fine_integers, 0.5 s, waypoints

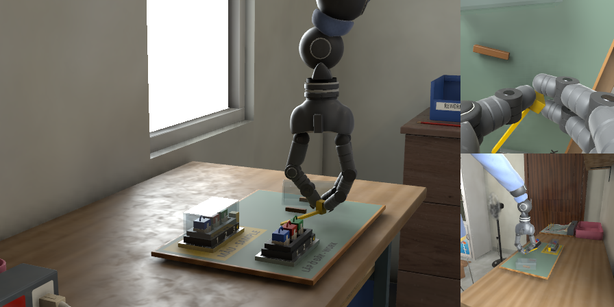R 668 64 59, -4 4 -100, -100 -5 4, 0, tips 0 -13 176, 15 5 176, -15 15 178. Camera 448 1283 406, 30 -93 -21, -95 -31 0
66771,6410,5855,-22724,21648,943,48,0,-1310,17561,1517,476,17601,-1517,1500,17833

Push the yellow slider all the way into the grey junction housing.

65560,6541,5300,-25968,17777,1018,0,0,-910,17461,1517,522,17594,-1517,500,17433
